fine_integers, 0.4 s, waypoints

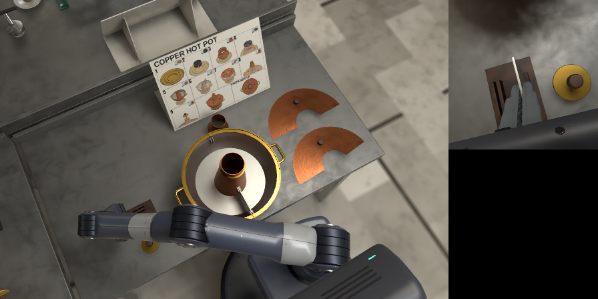R 424 432 814, 1 -50 -87, -100 -2 0, 3. Base. Camera 56 339 2195, 32 -19 -93, -45 -89 3
42424,43157,81420,19496,-19121,5172,250,0,0,0

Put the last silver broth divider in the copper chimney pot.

45915,37448,94858,15411,-21973,4094,26,2,18,-1
